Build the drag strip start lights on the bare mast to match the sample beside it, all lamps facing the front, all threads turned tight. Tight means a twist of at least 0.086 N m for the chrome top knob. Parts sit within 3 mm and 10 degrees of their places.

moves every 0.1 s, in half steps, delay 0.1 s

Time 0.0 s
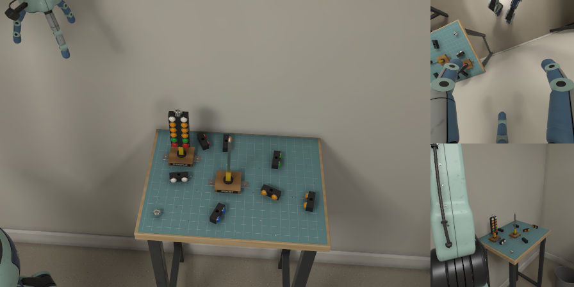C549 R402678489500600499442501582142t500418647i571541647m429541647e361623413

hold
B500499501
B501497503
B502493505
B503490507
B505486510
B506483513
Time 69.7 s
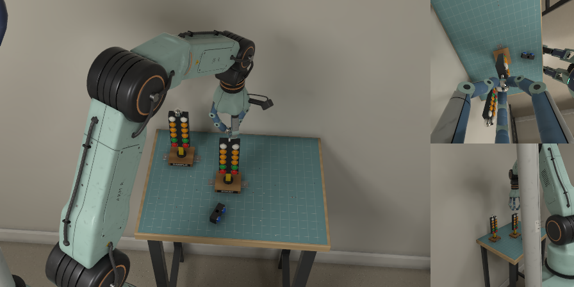C549 R512731458500600500423500436018t500484646i515508646m484509646e466633394

R500526500
R500520500
R500516500
R500514500
R500512500
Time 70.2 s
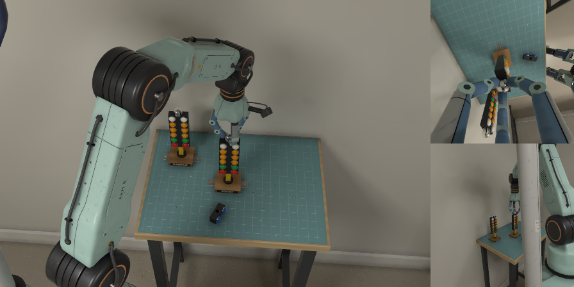C549 R512737458500600500423500436018t500485646i515509646m484510646e467634396

hold
hold
R500504500500546500500t500510495i483494491m518492491
R498504500500592500500t500511495i481493491
R498504500500610500500m519491490
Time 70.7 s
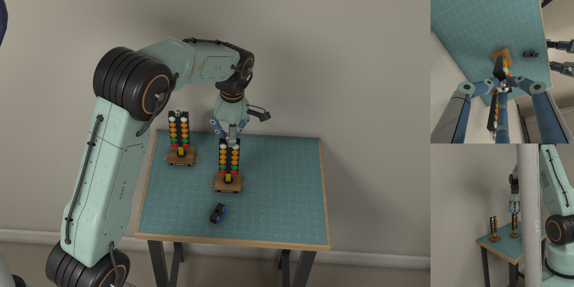C549 R512737458500600500407500464018t500485646i515509646m485510646e467634396

R498504500500610500500
R500504500500610500500
R500502500500612502500
R498502500500614502500m517490491
R498502500500612500500
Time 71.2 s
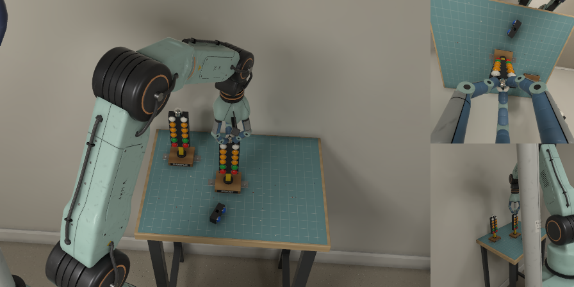C549 R512737458500600500421500562018t500485646i516509647m486510646e467634396

R500502502500612500500
R500502502500612500500
R500500502500614500500
R500500502500610500500
R500502502500610500500i479493489
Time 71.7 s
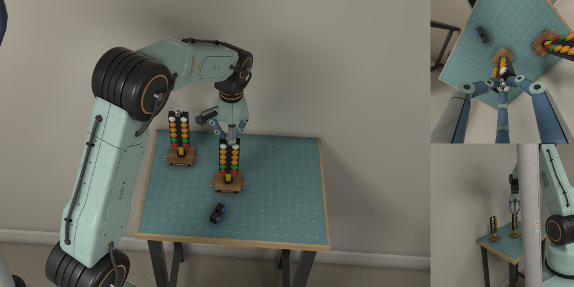C549 R512737458501600499513500599018t500484646i516509647m486510646e466634396

R500502502500612500500
R502500502500612500500
R502500502502612500500i480494490m516490491
R502500502502610500500
R502500500500612500500
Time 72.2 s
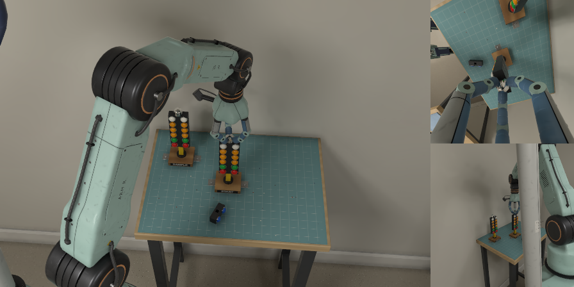C549 R511737458500600500592500539018t500484647i515509647m485509646e466634396

R504500499500612500500
R504500499500610500500
R502500500500610500500
R502500500500612500500
R502500500500612498500
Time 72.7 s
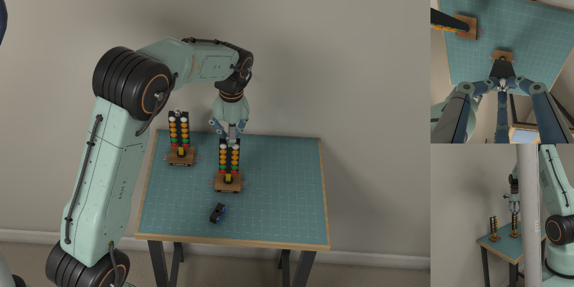C549 R511737458500600499579500439018t500484647i515509646m485509646e467634396

R502500498500610498500
R502500498500610500500
R502500498500610500500
R502500498500610500500i482492490
R502500498500604500500t500510495i486494493m513493493
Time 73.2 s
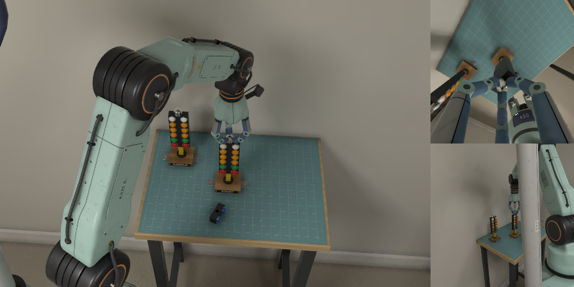C549 R512737458500600499488499401018t500484647i514509646m485509646e467634396

R502500498500566500500t500503499i495498498m505498498
Rt500499500i501501500m499500500
Rt500497500i503502500m498501500
Rt500495500i504503500m496502500
Rt500494500i505503500m496503500
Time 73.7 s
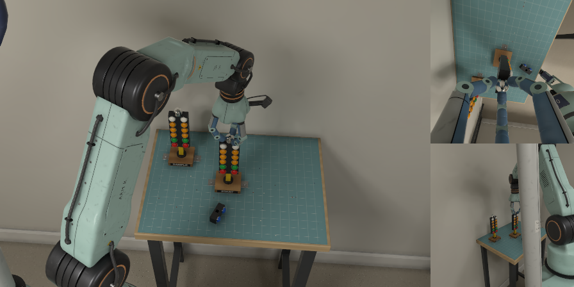C549 R512737458500600500460500408025t500480647i517511647m482510647e467634396

Ri503501500
Rt500498500m499501500
R500500500500492500500
R500500500500454500500t500501500
R500500500500414500500
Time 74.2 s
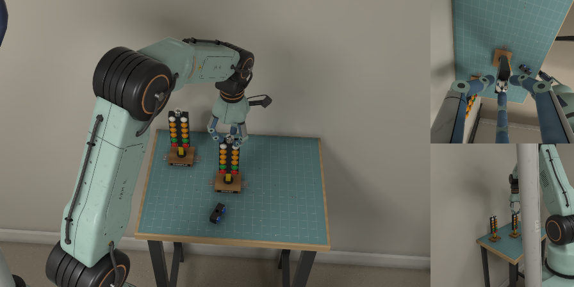C549 R512737458500600500466499406032t500476647i520512647m479512647e467634396

R500498500500392500500
R500498500500390500500
R500498500500390500500
R500500500500388500500
R500500500500390500500
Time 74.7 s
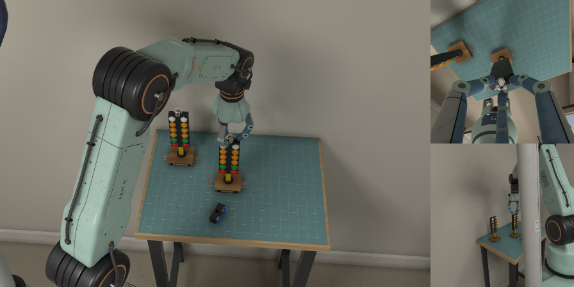C549 R512737458500600499569499428031t500477647i520512647m479512647e467634396

R500500500500388500500
R500498500500390500500
R500498500500390500500
R500498500500388500500
R500500500500390500500
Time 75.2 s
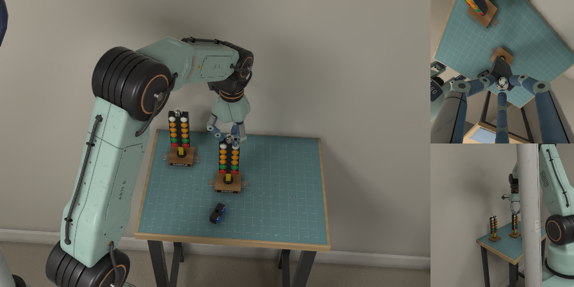C549 R512736458500600500597500524031t500477647i520512647m479512647e466634395

R500500500500388500500
R500500500500390500500
R500500500498390500500
R500500500498388500500
R500500502500386500500
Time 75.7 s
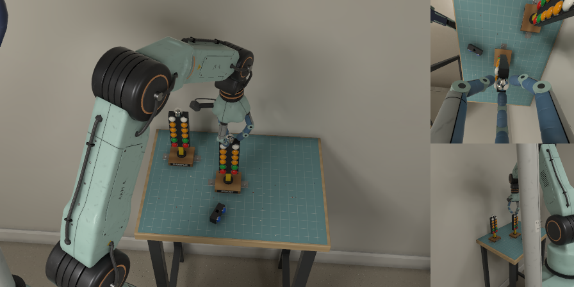C549 R512736458500600499528501596031t500477647i520512647m479512647e466634395

R500500500500388500500
R500500500500388500500
R500500500500388500500
R500500500500390500500
R500500500500390500500
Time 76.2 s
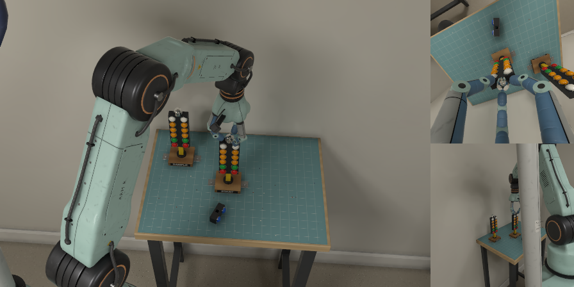C549 R512736458500600500431500572031t500477647i520512647m479512647e467634395

R500500500500388500500
R500500500500392500500
R500500500500392498500
R500500500500388498500
R498500500500390500500
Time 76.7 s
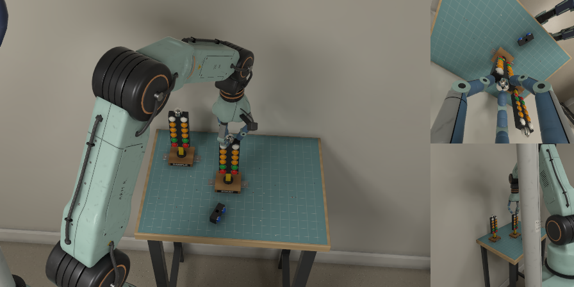C549 R512736458500600500403500476031t500477647i520512647m479512647e466634395

R500500500500396500500
R500500500500436500500
R500500500500476500500
hold
hold
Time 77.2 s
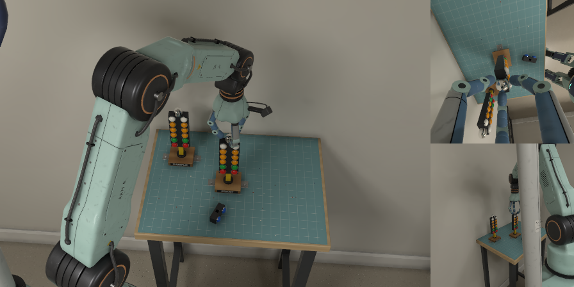C549 R512736458500600500426500432031t500477647i520512647m479512647e466634395

Rt500506500i496497500m505497500
hold
Rt500506500i496497500m505497500
Rt500506500i495498500m505497500
Rt500501499i495498500m501500499
Rt500505498i496498498m506497497
Rt500510495i490494494m512493493
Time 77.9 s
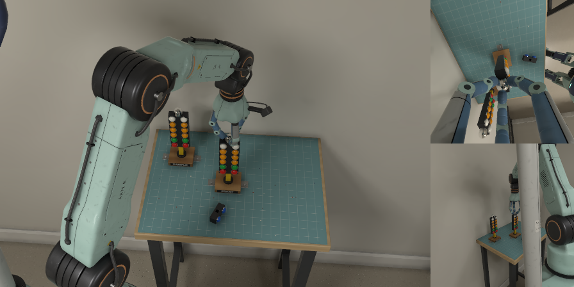C549 R512736458500600500426500432020t500483647i515509647m483509647e466634395

Rt500512495i489493493m514492493
R500500500500508500500t500511495
R500500500500546500500i489494494
R500500500500588500500i489495494
R500500500500608500500i487495494m513491493
R500500500500610500500t500512494i485494492m515490492
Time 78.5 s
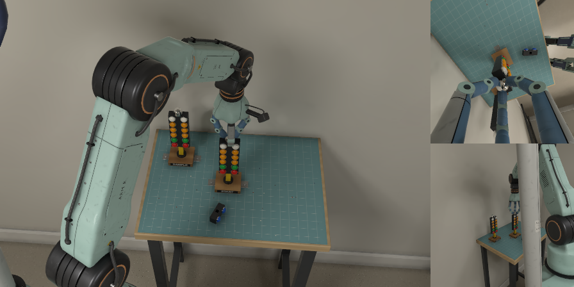C549 R512737458500600500404500472019t500484647i516508646m484510647e467634396

R500500500500610500500t500513494i484493492m516489491
R500500500500610500500i483492491
R500500500500610500500
R500500500500612500500t500513494i483493491
R500500502500612500500
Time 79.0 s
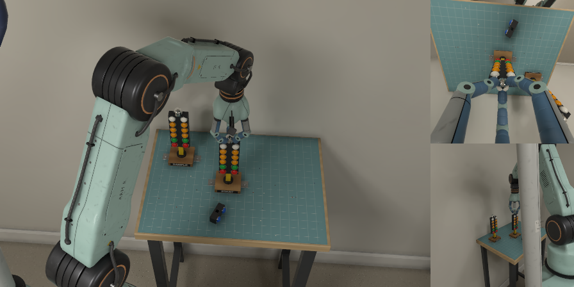C549 R512737458500600499427501568018t500484647i516508646m485509647e466634395

R500500502500612500500
R500500502500612500500
R502500502500612500500
R502500502502610500500
R502500502502612500500
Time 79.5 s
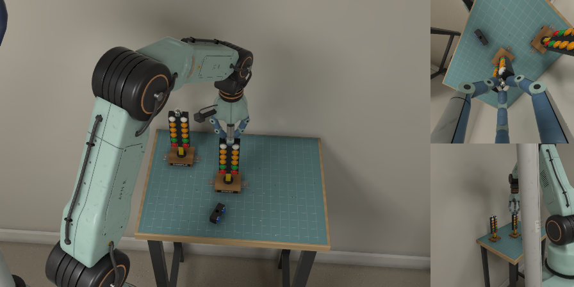C549 R511737458500600499523501597018t500484647i516508646m485509646e466634396

R502500502500610500500i482494491
R502500502500612500500
R502500500500612500500
R504500499500610500500
R504500499500612500500
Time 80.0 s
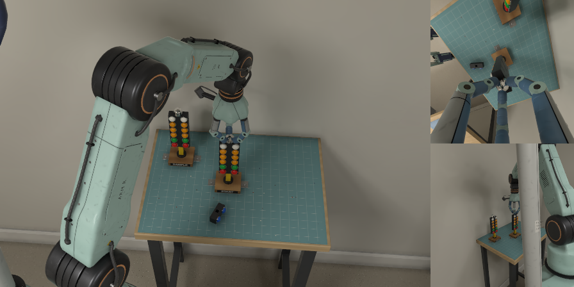C549 R511737458500600499592500539018t500484647i515508646m485509647e466634396

R502500500500610500500
R502500498500610500500
R502500498500610498500
R502500498500612498500
R502500498500612500500
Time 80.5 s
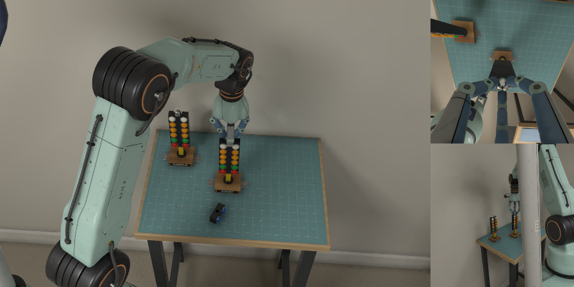C549 R512737458500600499573499431018t500484647i515508646m485509647e466634396

R502500498500610500500
R502500498500612500500
R502498498500610500500
R500498498500604500500t500510495i487496493m512491493
R500500498500564500500t500504498i495498498m504497498
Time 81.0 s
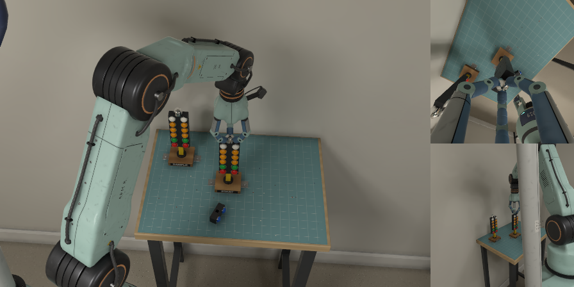C549 R512737458500600500478500402018t500484647i515508646m484509647e467634396

Rt500499500i501500500m499501500
Rt500497500i503502500m498502500
Rt500495500i504503500m496503500
Rt500494499i505504500m496503499
Ri503502500m498502499
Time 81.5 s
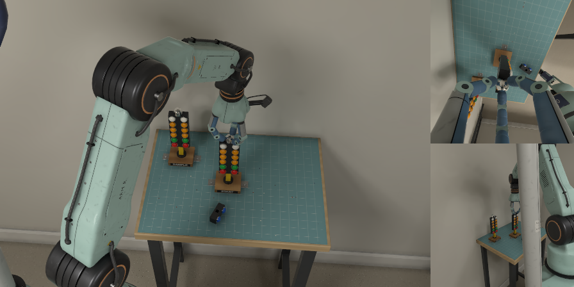C549 R512737458500600500460500408027t500479647i518510646m481511647e467634396

Rt500498500m499501500
R500500500500492500500
R500500500500454500500t500501500
R500500500500412500500
R500500500500392500500m501499500
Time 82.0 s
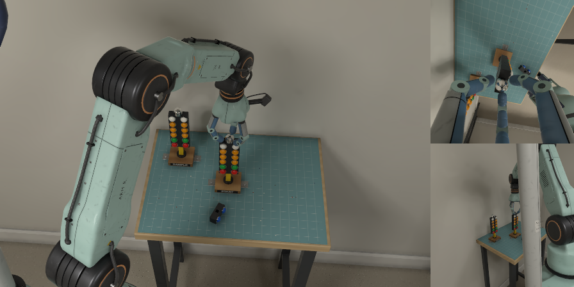C549 R512737458500600500483500401032t500476647i520512646m479512647e467634396

R500500500500392500500
R500500500500390500500
R500500500500388500500
R500500500500390500500
R500500500500388500500
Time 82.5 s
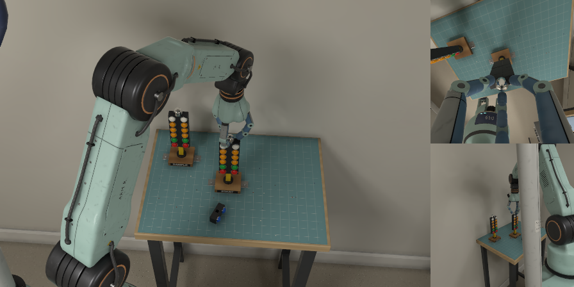C549 R512737458500600499576499435031t500477647i520512646m480511647e466634396

R500500500500388500500
R500500500500388500500
R500500500500388500500
R500500500500390500500
R500500500500388500500
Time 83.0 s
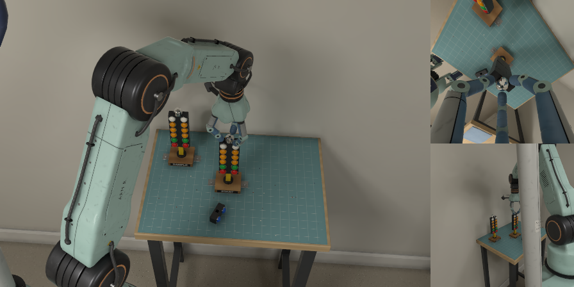C549 R512737458500600500594500533031t500477647i520512646m480511647e466634395

R500500500498388500500
R500500500498390500500
R500500500500390500500
R500500500500390500500
R500500500500388500500
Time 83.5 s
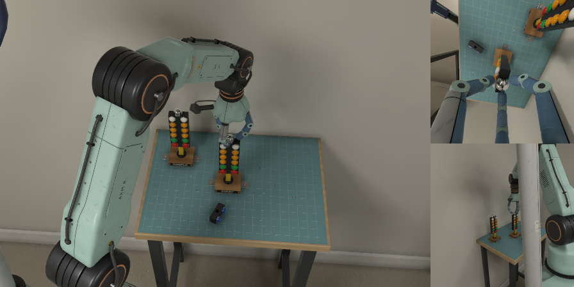C549 R512737458500600499528500596031t500477647i520512646m480511647e466634395

R500500500500388500500
R500500500500388500500
R500500500500388500500
R500500500500390500500
R500500500500388500500
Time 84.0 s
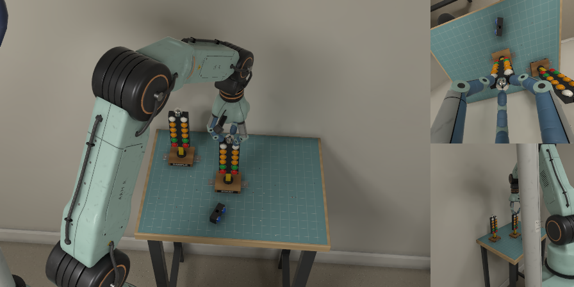C549 R512737458500600500424500565031t500477647i520512646m480511647e467634395

R500500500500388500500
R500500500500390498500
R500500500500392498500
R500500500500388500500
R500500500500396500500
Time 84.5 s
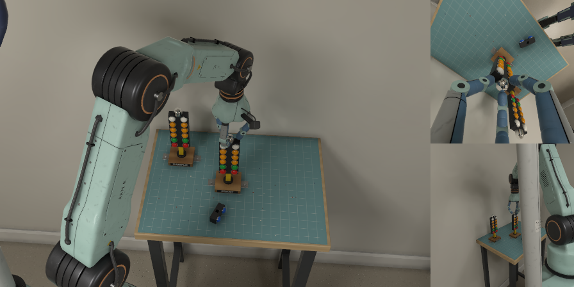C549 R512737458500600500406500466031t500477647i520512646m480511647e466634395

R500500500500436500500
R500500500500478500500
R500500500500496500500
hold
Rt500505500i496498500m504498500
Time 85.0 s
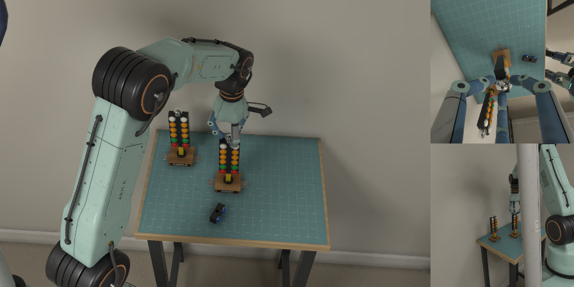C549 R512737458500600500426500432031t500477647i520512646m480511647e466634395

hold
Rt500505500m505498500
Rt500505500i496498500m505497500
Rt500501500i496498500m501500500
Rt500499499i496498500m500500499
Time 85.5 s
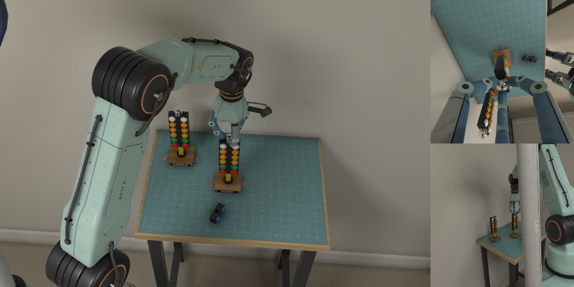C549 R512737458500600500426500433022t500481647i515509647m483510647e466634395

Rt500505498i496498498m506496497
Rt500510496i491495495m512492494
R500500502500508500500i492496496m512493495
R500500500500546500500t500510496i491495495m512492494
R500502500500588500500i490494495m513492494
R500502500500608500500t500510496i489494494m513491493
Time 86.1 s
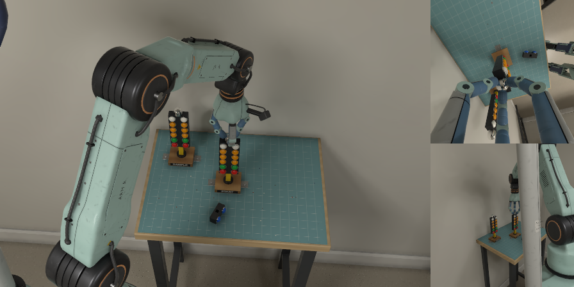C549 R512737458500600500408500461019t500483646i515508646m485510647e466634395

R500500500500612500500t500511495i487493493m515490492
R500500500500612500500t500513494i486492492m516489491
R500502500500610500500i485492491m517488490
R500502500500610500500
R502502500500610500500
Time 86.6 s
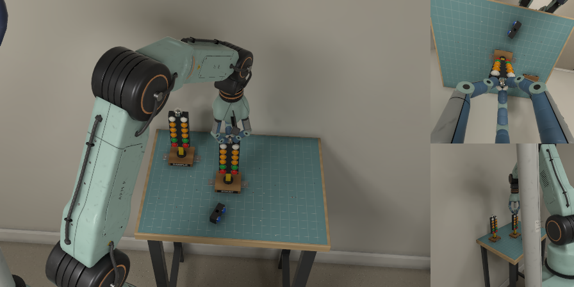C549 R512737458500600500420501560018t500483646i514508646m485509647e466634395

R502502502500612500500
R502502502500612500500
R502502500500612500500
R502502500500612500500
R502502500500612500500
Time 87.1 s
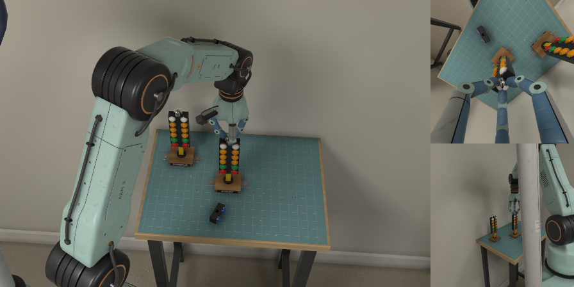C549 R512737458500600499512501599018t500484646i515508646m485509647e466634396

R502502500502612500500
R502502500502612500500
R502502500500612500500
R502502500500612500500
R502502500500612500500m515489491
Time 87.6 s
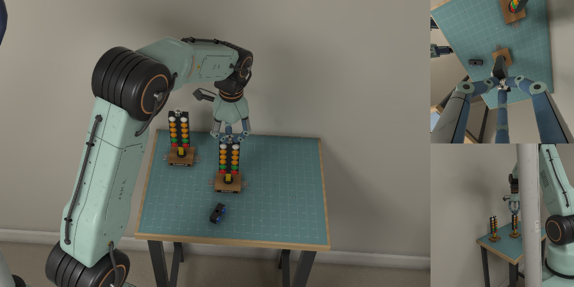C549 R512737458500600499592500539018t500483646i515508646m486509646e466634396

R502502500500610500500
R502502500500612500500
R502502500500612500500
R502502500500612500500
R502502500500612500500
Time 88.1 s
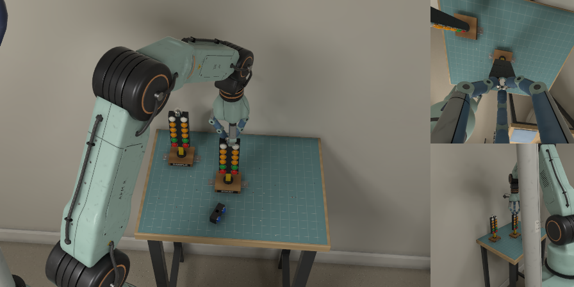C549 R512737458500600499580500440018t500483646i514508646m485508647e467634396

R502502498500612498500
R502502498500612498500
R500502500500612500500
R500502500500612500500
R502502500500606500500t500510496i490494495m512493494
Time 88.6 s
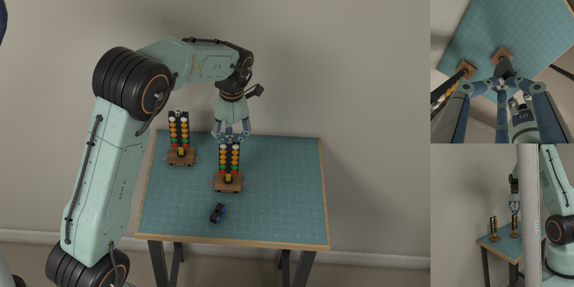C549 R512737458500600499487499401017t500483646i514508645m485508647e467634396

R500502500500564500500t500503498i496498498m504497498
R500502500500524500500t500499500i501500500m499500500
Rt500497500i503501500m498501500
Rt500495500i504502500m496502500
hold
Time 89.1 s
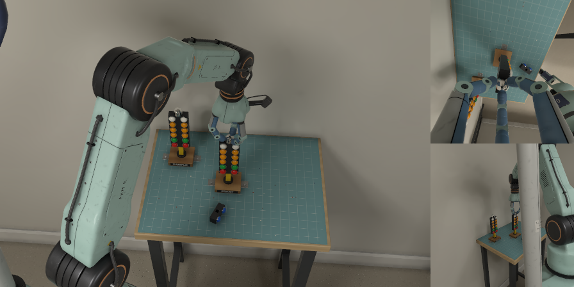C549 R512737458500600499460499409024t500480647i517509646m482510647e467634396

Ri501501500
Ri501501500m498501500
R500500500500492500500i501501501m499501500
R500500500500450500500i502501501
R500500500500408500500
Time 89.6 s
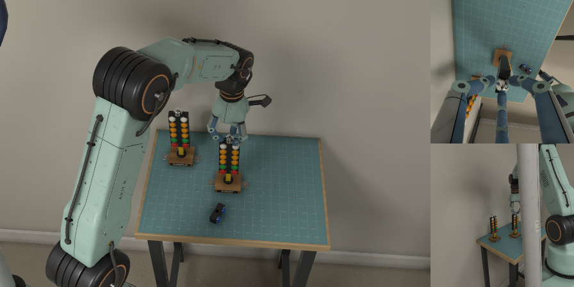C549 R512737458500600499475499403030t500477647i519511646m479511647e467634396

R500500500500388500500
R500500500500384500500
R500500500500384500500
R500500500500382500500
R500500500500384500500
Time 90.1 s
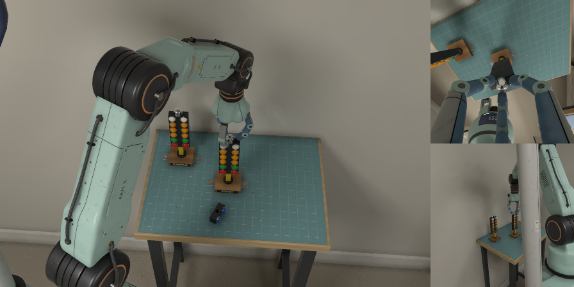C549 R512737458500600499573499432030t500477647i520511647m479512647e467634396

R500500500500384500500
R500500500500384500500
R500500500500382500500
R502500500500382500500
R502500500500382500500
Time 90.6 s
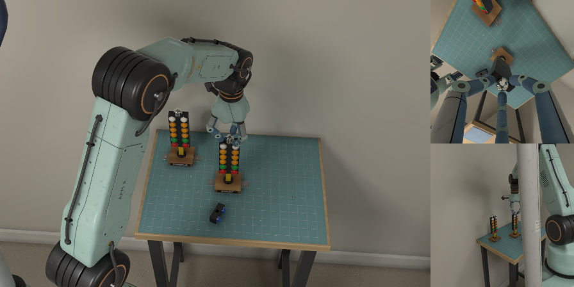C549 R512737458501600500594500535030t500477647i520511647m479512647e466634396

R500500500498384500500
R500500500498386500500
R500502500500382500500
R500502500500384500500
R500502500500386500500
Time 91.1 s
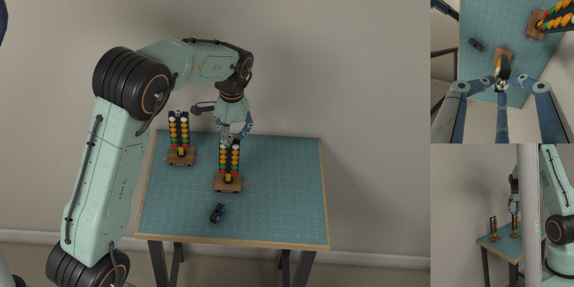C549 R512737458500600500523500597030t500477647i520511647m479512647e467634396

R500504500498392500500
R500502500498434500500
R498500500500476500500
hold
R500500500500500500500
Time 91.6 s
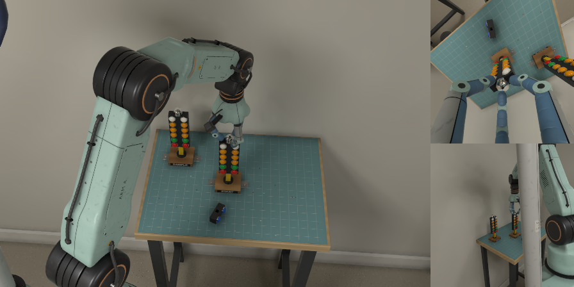C549 R512737458500600499461501592030t500477647i520511647m479512647e467634396

hold
Rt500505500i496497500m505497500
hold
Rt500505500i495497500m505497500
Rt500505500i495498500m506497499
Rt500501499i499500499m502499499
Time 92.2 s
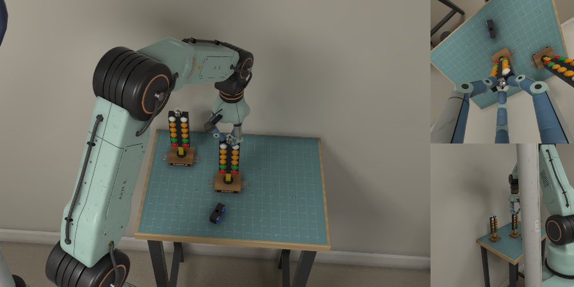C549 R512737458500600499461501592021t500482647i516509647m484509647e467634396

Rt500510495i486492492m514492492
Rt500521488i474485482m526485482
Rt500524486i470483478m530483478
R500500500500508500500t500519490i476486484m524486484
R500498500500546500500
R500498500500586500500
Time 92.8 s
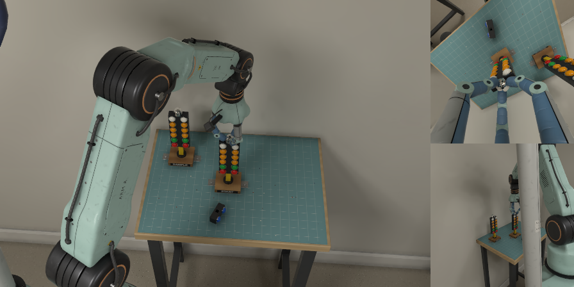C549 R512738458500600499468501595017t500484646i515508646m486508646e467634396

R500498500500606500500t500520489i474486482m525485482
R500498500500612500500t500522487i471485479m527483479
R500498500500612500500t500525485i468483476m530482476
R500498500502612500500t500526484i467483474m531481474
R500498500502610500500
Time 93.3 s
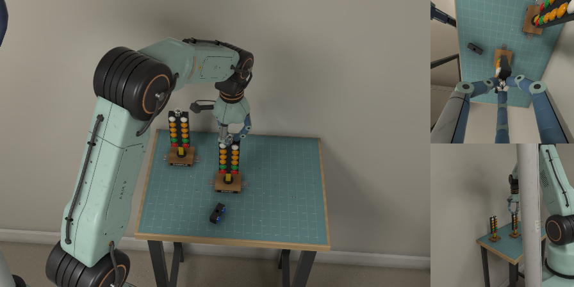C549 R512738458500600499562501578017t500484646i516507646m487508646e467634396

R500498500500608500500m531481475
R500498502500610500500
R500498502500610500500
R502498500500608500500
R502498502500610500500
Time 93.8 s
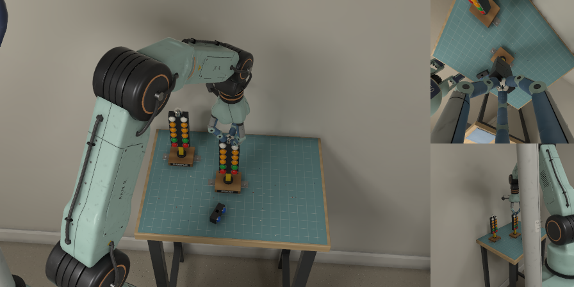C549 R512738458500600499599500487017t500484646i516507646m487509646e467634396

R502498502500610498500i466485475m529480475
R502498502500606498500
R502498502502584500500
R502498500502556500500
R502498500500530500500
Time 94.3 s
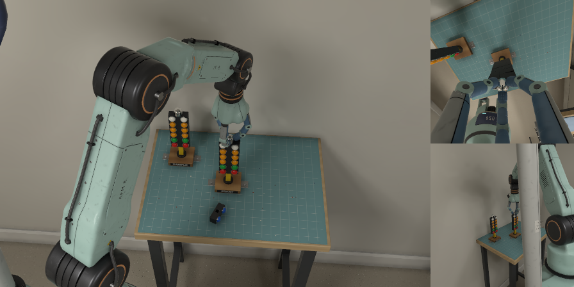C549 R511738458500600500552500415017t500484646i516507646m487509646e467634396

hold
Ri465486475m528478475
hold
hold
R504498499500504500500
